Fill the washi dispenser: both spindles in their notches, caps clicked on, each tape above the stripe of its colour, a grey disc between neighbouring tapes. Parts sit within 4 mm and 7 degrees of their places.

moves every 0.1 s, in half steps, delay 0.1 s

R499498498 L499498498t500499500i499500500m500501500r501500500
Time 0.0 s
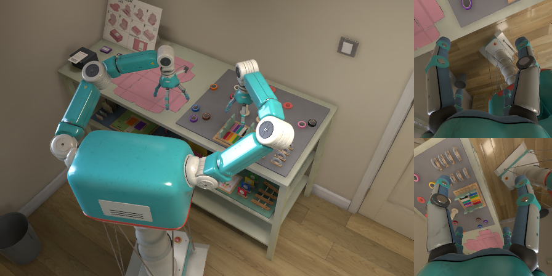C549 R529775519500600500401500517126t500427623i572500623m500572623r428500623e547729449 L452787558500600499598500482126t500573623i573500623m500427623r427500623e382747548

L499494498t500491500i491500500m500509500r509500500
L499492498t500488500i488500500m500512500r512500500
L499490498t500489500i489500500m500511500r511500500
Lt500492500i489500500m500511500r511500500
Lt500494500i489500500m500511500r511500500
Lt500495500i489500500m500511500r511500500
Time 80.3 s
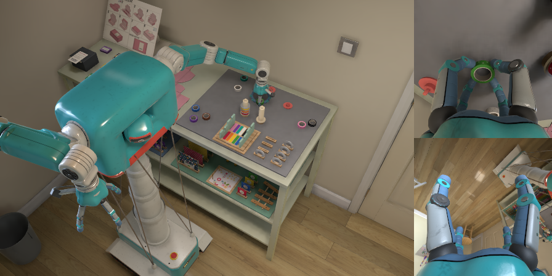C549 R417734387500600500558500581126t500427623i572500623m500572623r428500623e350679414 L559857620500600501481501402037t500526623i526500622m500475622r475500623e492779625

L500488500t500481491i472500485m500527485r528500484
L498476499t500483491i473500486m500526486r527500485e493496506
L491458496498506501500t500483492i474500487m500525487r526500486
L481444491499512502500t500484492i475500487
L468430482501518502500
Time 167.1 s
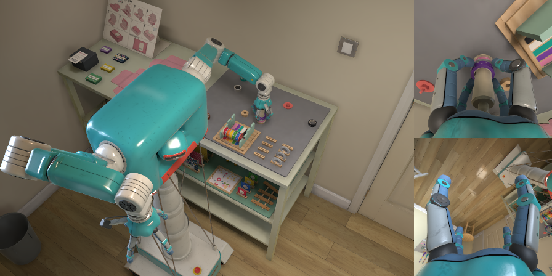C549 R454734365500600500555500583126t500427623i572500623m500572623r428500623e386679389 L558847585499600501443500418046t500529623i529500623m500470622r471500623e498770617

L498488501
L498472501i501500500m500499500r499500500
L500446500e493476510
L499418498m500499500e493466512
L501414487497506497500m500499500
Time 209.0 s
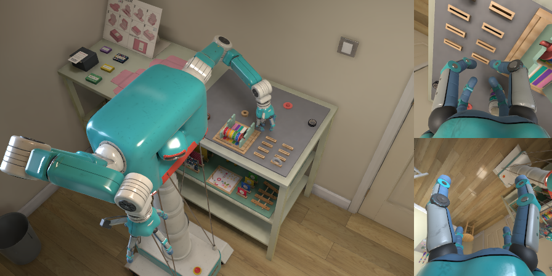C549 R454734365500600500555500583126t500427623i572500623m500572623r428500623e386679389 L560835554517597486418507443036t500525623i524500623m500475623r476500623e507767616

L510526404499530482500e537566454
L510518404501530481500
L510510408503530481500
L510502418504526484500
L509496442503518489500
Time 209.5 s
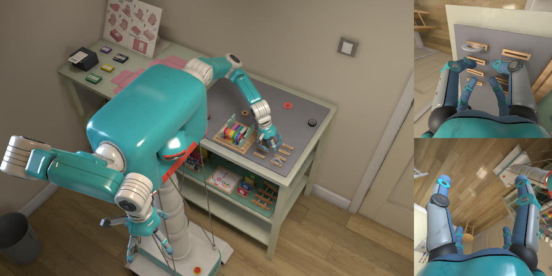C549 R454734365500600500555500583126t500427623i572500623m500572623r428500623e386679389 L564842526530593479407523471037t500525623i524500623m500475623r475500623e518783604

L505494465502510493500
L500496485
hold
hold
hold
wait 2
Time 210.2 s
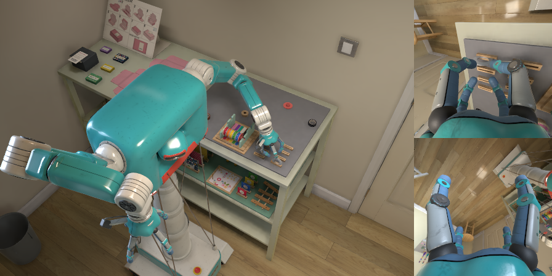C549 R454734365500600500555500583126t500427623i572500623m500572623r428500623e386679389 L565841519532592479407528478037t500525623i524500623m500475623r475500623e522788598

hold
L500500500t500496501i496500500m500505500r504500500
L501504498i495500500m500506500r505500500
L503510497t500495500i494500500m500506500r505500500
L503514497t500494500i494500500m500506500r506500500
L505514495t500494500i495500500m500506500r506500500
L505514495t500498499i497500499m500504499r503500499
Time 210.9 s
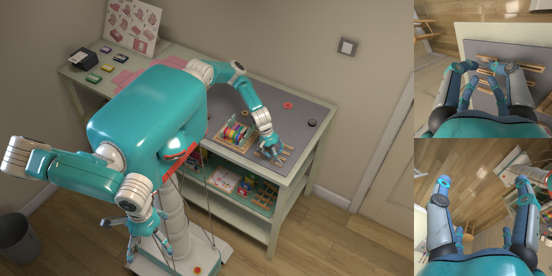C549 R454734365500600500555500583126t500427623i572500623m500572623r428500623e386679389 L566844518532592479407528478025t500519623i519500623m500481624r480500623e522789597

L505512496499502498500t500494497i490500496m500510496r509500496
L506512498t500495500i495500500m500506500r505500500
L503510497t500497501r503500501
L501506498t500498501i498500501m500502501r502500501
Lt500496500i496500500m500505500r504500500
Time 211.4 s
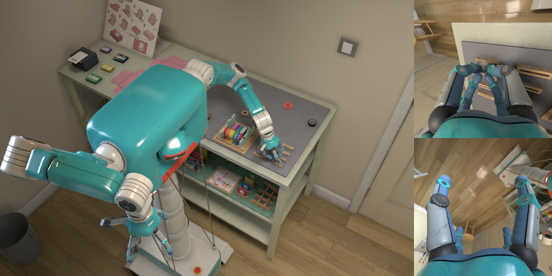C549 R454734365500600500555500583126t500427623i572500623m500572623r428500623e386679389 L567848517533592478407528478010t500512623i512500623m500489623r488500623e522790595

Lt500495500i495500500m500506500r505500500
Lt500495500i501500500m500500499
Lt500498499i497500498m500504498r502500499
Lt500494496i490500494m500511494r508500495
L500492500t500490493i484500491m500517490r514500491
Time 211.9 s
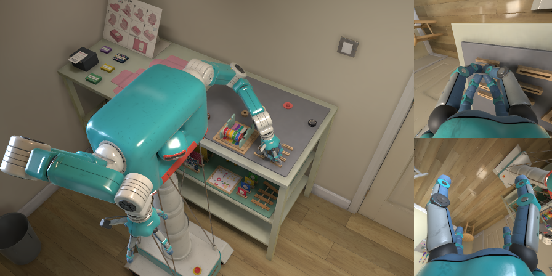C549 R454734365500600500555500583126t500427623i572500623m500572623r428500623e386679389 L567848517533592478407528478006t500509624i511500623m500490624r491500624e522791595

L500480500499498502500t500489493i483500490m500518489r516500490
L503464503497498503500r515500491
L507450509494496502500i485500491e502480514
L514438519488490501500e495472526
L521432531480482503500e487462537
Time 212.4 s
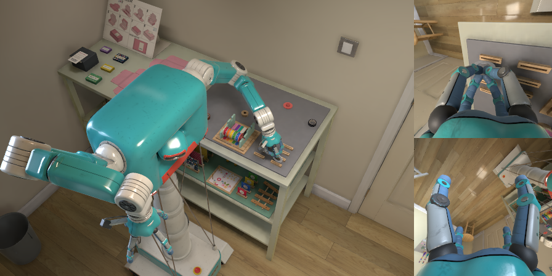C549 R454734365500600500555500583126t500427623i572500623m500572623r428500623e386678389 L568841518532592477407526476002t500508622i508500622m500492623r492500622e523788597

L526430542474478505500e476454546
L524434547471478506500e465456547
L521444552471476506500e455464546
L518452555471476508500e447472542
L512462559471476508500
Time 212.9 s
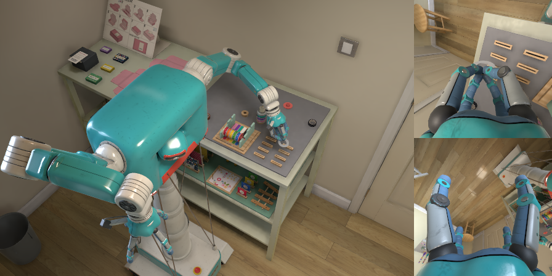C549 R454734365500600500555500583126t500427623i572500623m500572623r428500623e386679389 L574824529534586462413514454002t500508622i508500622m500493623r492500622e516777609

L508468560471474506500
L504474559472474506500
L500480560472474506500
L496486561472474506500
L494490560472472504500
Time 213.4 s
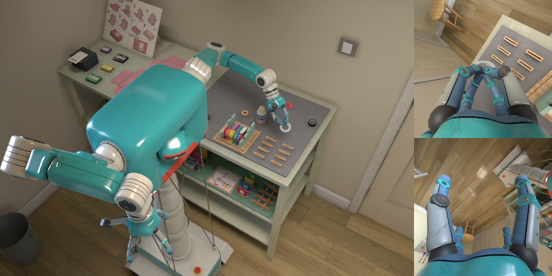C549 R454734365500600500555500583126t500427623i572500623m500572623r428500623e386679389 L576816544539577449426493433002t500508622i508500622m500493623r492500622e498774616

L491494558472472504500
L489498557473474501500
L486502556473474501500
L485504552471474500500
L483506550471474500500
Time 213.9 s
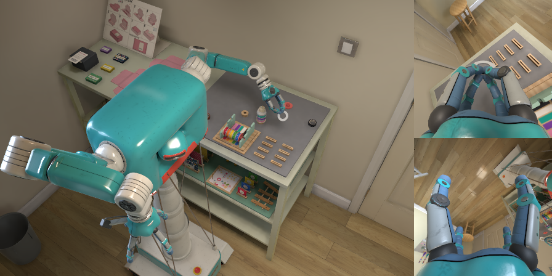C549 R454734365500600500555500583126t500427623i572500623m500572623r428500623e386679389 L574815560551564442445472421002t500508622i508500622m500493623r492500622e479779615

L480508549471474500500
L478510548472474497500
L477512544472474495500
L474514541470476496500
L473514539469478494500
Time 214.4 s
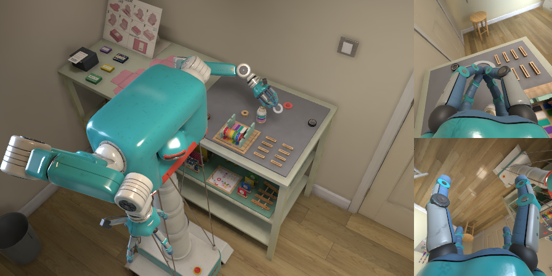C549 R454734365500600500555500583126t500427623i572500623m500572623r428500623e386679389 L569817572565548441462453420002t500508622i508500622m500493623r492500622e461787607

L472514535469480494500
L475514528471482494500
L479512520478486496500
L485506514487492497500
L494502508494496500500
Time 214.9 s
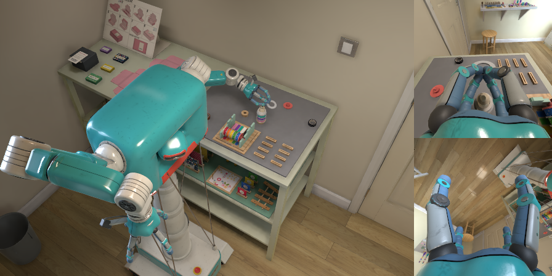C549 R454734365500600500555500583126t500427623i572500623m500572623r428500623e386679389 L562821582579527445475433430002t500508622i508500622m500493623r492500622e451797594

hold
hold
hold
Li485499492m501517490r514499491
Li485499492m501517490r514499491
Li485499492m501517490r514499491
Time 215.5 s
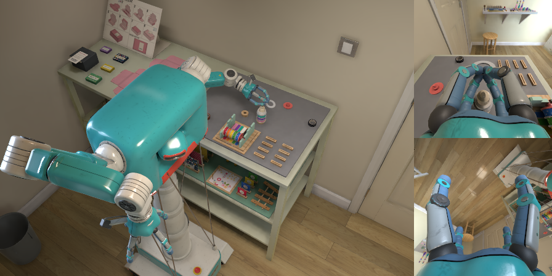C549 R454734365500600500555500583126t500427623i572500623m500572623r428500623e386679389 L561821583580526446476431432002t500508622i508500623m500493623r492500622e450797592

Li485499491r514499491
Li485499491m501517489r514499491
Li485499491m501517489r514499491
Li485499491m501517489r514499491
Li485499491m501517490r514499492
Li485499491m501517490r514499492
L495506504i485499491m501517490r514499492
L486516508i485499491m501517489r514499491
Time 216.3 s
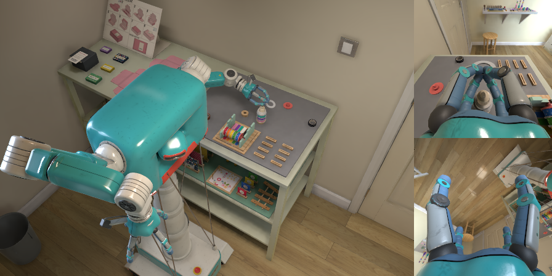C549 R454734365500600500555500583126t500427623i572500623m500572623r428500623e386679389 L561822583580526446476431432002t500508622i508500623m500493623r492500622e450797592

L477526515i485499491m501517489r514499491
L472530520i485498491m501517489r514499491
L476530517i485498490m501517489r514498491
L483528513502500499500i485498491m501517490r514498492
L488522508i485498491m501517489r514498491
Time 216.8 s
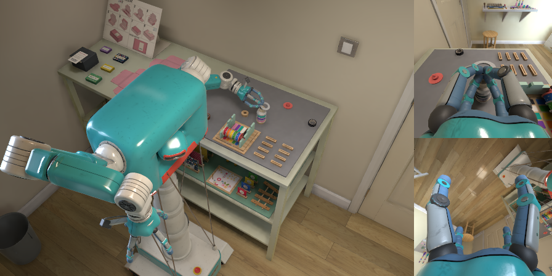C549 R454734365500600500555500583126t500427623i572500623m500572623r428500623e386679389 L555829587580526446476431431002t500508622i508500623m500493623r492500622e448799589

L491516505500500500500i485498491m501517489r514498491
L495510504i485498491m501517489r514498491
L497512503i485498491m501516490r514498491
L499512502i485498491m501516490r514498491
L498508501t500493496i489499494m501513493r511499494
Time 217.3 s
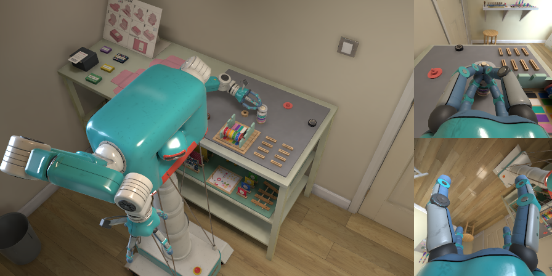C549 R454734365500600500555500583126t500427623i572500623m500572623r428500623e386679389 L553834588580526446475432431002t500508622i508500623m500493623r492500622e448800587

L498506501t500498499i496500498m500505498r504500498
L498504501t500501500i501500500m500499500r499500500
L495504504t500502500i502500500m500498500r498500500
L491506505t500503499i502500499m500498499r498500499
hold
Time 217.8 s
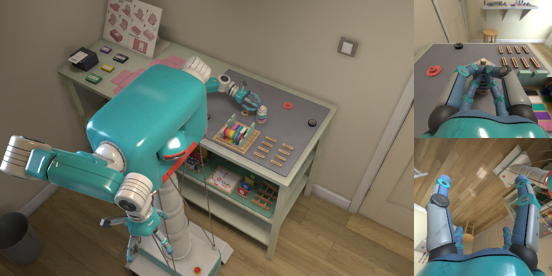C549 R454734365500600500555500583126t500427623i572500623m500572623r428500623e386679389 L552835589580526446475432431006t500510623i510500623m500491623r490500622e448801586

Lt500501500i501500500m500498500r498500500
Li501500500
Lm500498500
Lm500497500
Lm500497501
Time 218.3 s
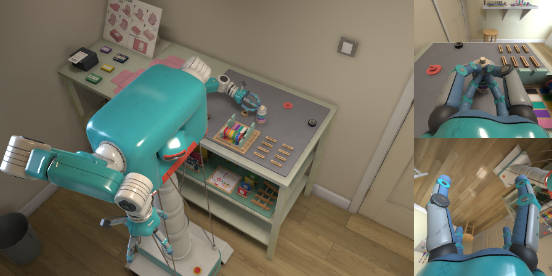C549 R454734365500600500555500583126t500427623i572500623m500572623r428500623e386679389 L552836589580526446475432431008t500512623i512500623m500490622r489500622e448801586

hold
hold
hold
L495498504m500499500
L490498509
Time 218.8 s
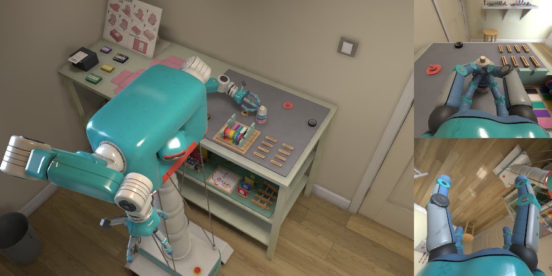C549 R454734365500600500555500583126t500427623i572500623m500572623r428500623e386679389 L552836589580526446475432431011t500512623i512500622m500488623r489500622e448801586

L491498519502500501500
L498498530507502504500t500505500i505500501m500496500r495500501
L521502544515504510500t500514501i514500501m500487500r486500501
L545504550521506517500t500520501i521500501m500480501r479500501
L566508542526508520500t500516500i517500500m500483500
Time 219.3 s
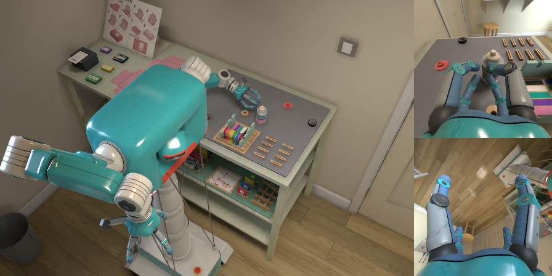C549 R454734365500600500555500583126t500427623i572500623m500572623r428500623e386679389 L553837597577534447477436427026t500520623i519500623m500481623r481500623e450799591

L577512530529510521500
L582514512529510523500
L584516497529508523500
L587518484529508521500
L588520473529508521500
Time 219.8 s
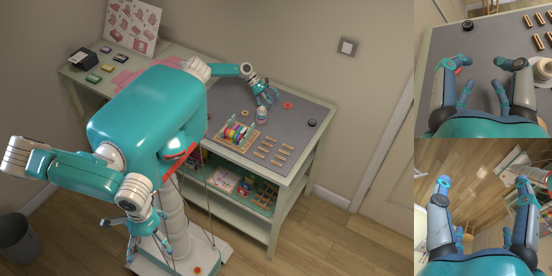C549 R454734365500600500555500583126t500427623i572500623m500572623r428500623e386679389 L574842601563562453482453414052t500533623i533500623m500467623r467500623e471790607

L586518468531506522500
L587516461531506522500e613476504
L582516458529506523500
L579514455527506524500
L577510458529504523500
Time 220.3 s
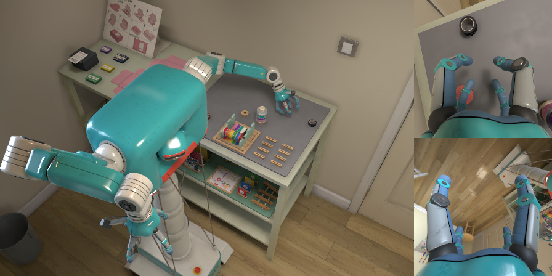C549 R454734365500600500555500583126t500427623i572500623m500572623r428500623e386679389 L597848592544584469483474405053t500533623i533500623m500467623r467500623e500784610

L572506461529504523500
L568502462528504525500
L563498466526504526500
L556494470525502524500
L549492476523502523500
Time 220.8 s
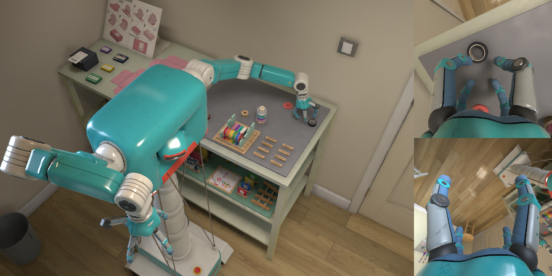C549 R454734365500600500555500583126t500427623i572500623m500572623r428500623e386679389 L615850583522597491483495402053t500533623i533500623m500467623r467500623e531780597

L534490482517502518500
L522490488511502511500
hold
hold
hold
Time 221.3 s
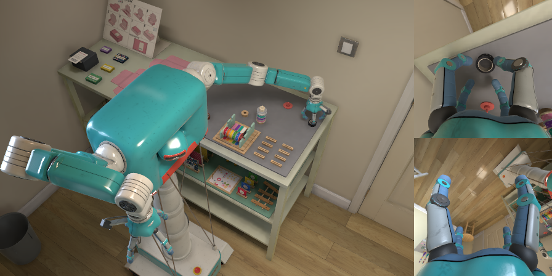C549 R454734364500600500555500583126t500427623i572500623m500572623r428500623e386679389 L621849579510599503482505402053t500533623i533500623m500467623r467500623e546777582

hold
hold
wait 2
L500506500
L501516498r501500500
L501526496502500501500t500494499i491500498m500509498r510500498
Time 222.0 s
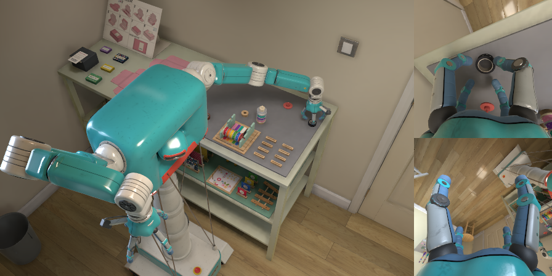C549 R454734365500600500555500583126t500427623i572500623m500572623r428500623e386679389 L622850579511599503482504402053t500533623i533500623m500467623r467500623e546778581

L501530496t500497500i497500500m500503500r504500500
L499524496500500500500t500496500i496500500m500504500r505500500
L498516501t500497501i497500501m500503501r503500501
Lt500496500
Lt500499500i498500500m500501500r502500500
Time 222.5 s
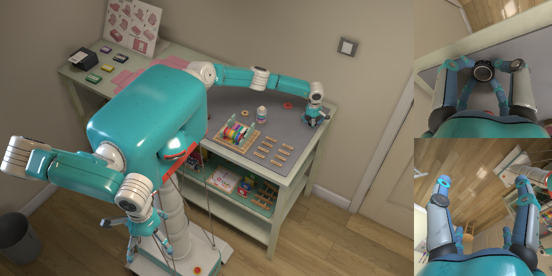C549 R454734365500600500555500583126t500427623i572500623m500572623r428500623e386679389 L622856579510599503482505402042t500528623i528500623m500472623r473500623e548780576

Lt500486494i480500491m500520492r521500491
Lt500475487i465500479m500534480r535500479
Lt500474485i463500476m500536477r537500475
Lt500476487i466500479m500532480r534500478
Lt500482491i473500486m500525486r527500485
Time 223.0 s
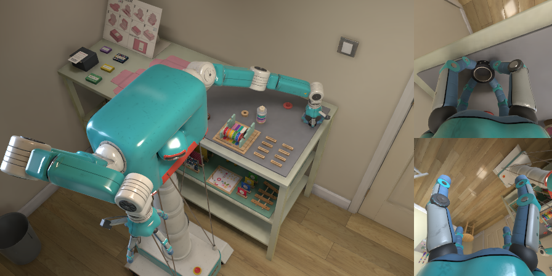C549 R454734365500600500555500583126t500427623i572500623m500572623r428500623e386679389 L622857579510599503482505402034t500524622i524500622m500476622r477500622e548780576

L498490501t500481491i471500485m500527485r529500484
L498478501t500480490i470500483m500528483r530500482
L488458503496500501500m500528484r530500483
L472442506495502504500e470488556
L451430510494504508500t500481490i471500484r529500483
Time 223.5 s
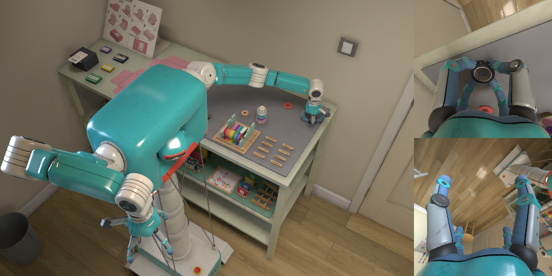C549 R454734364500600500555500583126t500427623i572500623m500572623r428500623e386679389 L620851579509600502481504402034t500524622i525500622m500476622r476500622e546778580

L432426511491506511500
L422424511487506514500
L418424511487508514500
L415430507489510511500e444460566
L412436506488512510500e438464559
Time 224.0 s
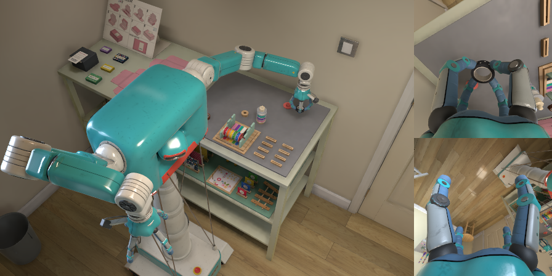C549 R454734365500600500555500583126t500427623i572500623m500572623r428500623e386679389 L603833581500600494477494403035t500524622i525500622m500476622r476500622e533769601

L408446507491516505500
L403456510498522499500
L397478516502524491500
L394496523506526486500e392492545
L401512532510526485500
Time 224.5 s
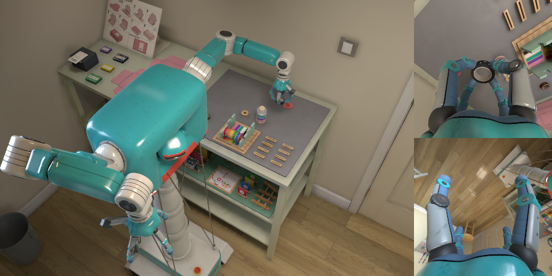C549 R454734365500600500555500583126t500427623i572500623m500572623r428500623e386678389 L575821584500600490458491410035t500524622i525500622m500476622r476500622e512759616

L410522535512524484500
L432522531511518487500
L454516521508512492500
L477508513
L493504504
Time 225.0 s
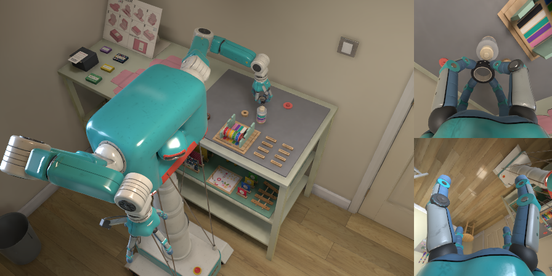C549 R454734365500600500555500583126t500427623i572500623m500572623r428500623e386678389 L557825591510599498444504418035t500524622i525500622m500476622r476500622e487760622

L500500500500500500500
Lt500480490r530500482
hold
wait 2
L500500494
L503502487
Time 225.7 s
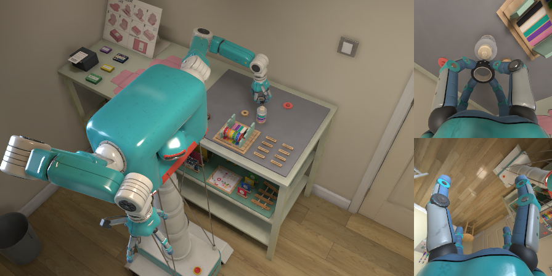C549 R454734365500600500555500583126t500427623i572500623m500572623r428500623e386678389 L556826592511599498443505418034t500524622i525500622m500476622r476500622e486760622

L504506476502500501500
L504508470
L504512476
L503516487
L498516494
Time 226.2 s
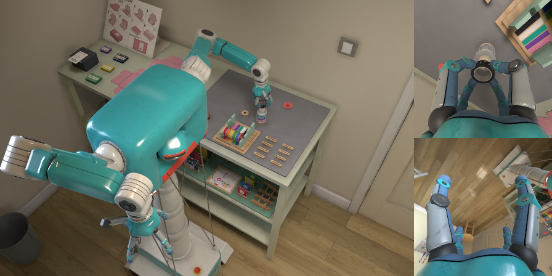C549 R454734365500600500555500583126t500427623i572500623m500572623r428500623e386678389 L557828586510599499443505418034t500524622i525500622m500476622r476500622e490761621

L499516498
L500516500
L500516500t500485493i477501489m500522489r523501488
L500512500t500495498i492500497m500508497r509500497
L500508500t500501500i501500500m500499500r499500500
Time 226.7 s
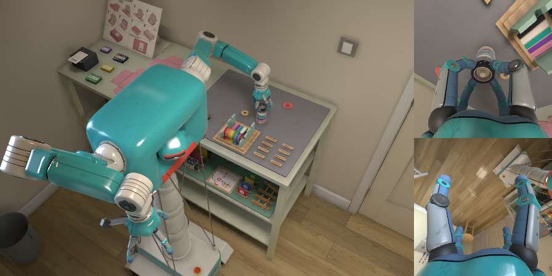C549 R454734365500600500555500583126t500427623i572500623m500572623r428500623e386678389 L557833585510599499443505418035t500524622i525500622m500476622r476500622e491763621

Lt500502500i502500500m500498500r498500500
Lt500503500i503500500m500497500r497500500
hold
hold
Lt500501500i502500500m500498500r497500500
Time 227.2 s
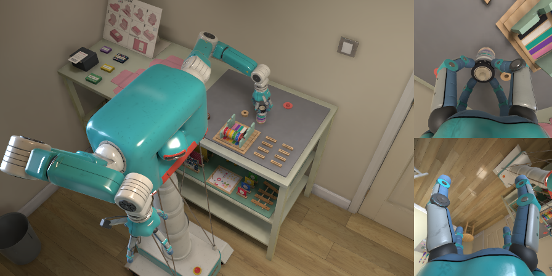C549 R454734365500600500555500583126t500427623i572500623m500572623r428500623e386678389 L557835585510599499443505418042t500528622i528500622m500473622r473500623e491764621

L501494502t500502501m500497501
L501482502i502500501r497500501
L507470504499498502500t500502501
L524464512497492505500
L544466525496486509500t500494500i495500500m500506500r506500500
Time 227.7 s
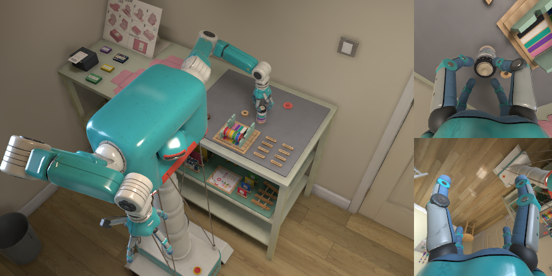C549 R454734365500600500555500583126t500427623i572500623m500572623r428500623e386678389 L558831586509600499444504417047t500531623i531500623m500470623r469500623e492762621

L565486538493480512500t500492500i492500500m500507500r507500500
L576510547493476512500t500489496i483500494m500516494r517500494e564514482
L577528553494474510500t500497500i496500500m500504500r504500500e564526476
L571536555498476509500t500497501i497500501m500503501r503500501e567526471
L568542556502478506500t500492497i489500496m500511496r511500495e561530466
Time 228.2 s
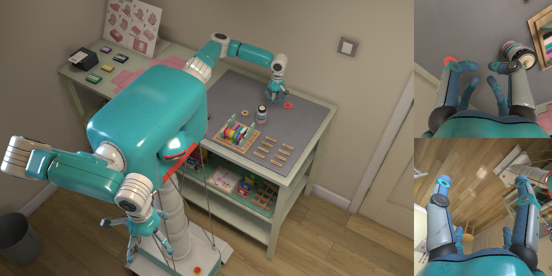C549 R454734365500600500555500583126t500427623i572500623m500572623r428500623e386679389 L576832597500600494462494408028t500522622i520500621m500480621r480500622e506764618

L568544556505480503500t500501501i501500501m500499501r499500501
L565542553508480500500t500494498i492500497m500508497r509500497
L559532548508482498500t500504502i505500503m500495503r495500503
L543520536507488496500t500496498i494500498m500505498r505500498
L527508524505492496500t500503501i505500502m500495502r495500502
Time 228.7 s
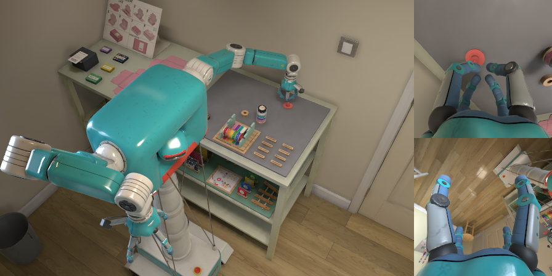C549 R454734365500600500555500583126t500427623i572500623m500572623r428500623e386679389 L593843611498600498479498402020t500518622i516500622m500484621r485500621e523771607

L511502511
Lt500503502i505500502
Lt500501501
hold
hold
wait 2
